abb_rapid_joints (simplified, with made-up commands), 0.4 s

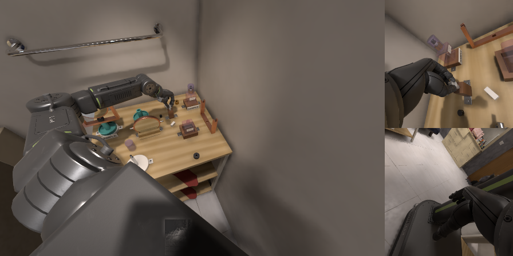R joints -35 42 -33 96 -126 68 36, -6 -240 553, -3 13 -99, -93 35 7, 81, tips 13 -10 103, 18 89 104, 3 90 105, -11 90 102, -24 88 86. L joints 19 77 -31 93 73 -43 7, 503 470 852, 0 0 -100, -100 8 0, 5, tips 13 -30 105, 20 -48 106, 5 -48 105, -8 -34 51, -18 -33 46. Torso joints 698. Base. Head 35 51. Camera 113 44 1362, 51 36 -78, 57 -82 0
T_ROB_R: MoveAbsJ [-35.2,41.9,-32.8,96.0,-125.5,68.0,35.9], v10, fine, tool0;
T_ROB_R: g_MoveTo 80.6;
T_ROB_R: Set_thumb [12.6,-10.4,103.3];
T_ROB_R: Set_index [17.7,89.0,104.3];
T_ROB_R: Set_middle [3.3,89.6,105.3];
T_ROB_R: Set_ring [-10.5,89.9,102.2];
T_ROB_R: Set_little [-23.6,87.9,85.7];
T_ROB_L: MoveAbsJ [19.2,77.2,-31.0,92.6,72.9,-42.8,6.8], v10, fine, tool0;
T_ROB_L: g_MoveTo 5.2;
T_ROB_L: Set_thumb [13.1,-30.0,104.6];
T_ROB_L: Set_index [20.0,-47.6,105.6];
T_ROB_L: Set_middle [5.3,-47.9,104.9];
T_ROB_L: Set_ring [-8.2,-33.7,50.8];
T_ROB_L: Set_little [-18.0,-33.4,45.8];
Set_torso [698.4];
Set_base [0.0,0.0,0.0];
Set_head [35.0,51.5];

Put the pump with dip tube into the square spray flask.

T_ROB_L: MoveAbsJ [21.6,81.0,-28.8,95.8,76.1,-47.3,7.6], v100, fine, tool0;
T_ROB_L: g_MoveTo 0.0;
T_ROB_L: Set_thumb [14.0,-36.9,102.4];
T_ROB_L: Set_index [19.2,-44.2,104.4];
T_ROB_L: Set_middle [5.2,-45.0,103.9];
T_ROB_L: Set_ring [-8.2,-34.7,49.6];
T_ROB_L: Set_little [-17.7,-34.2,44.9];
Set_base [0.0,-0.1,0.0];
Set_head [34.9,51.5];
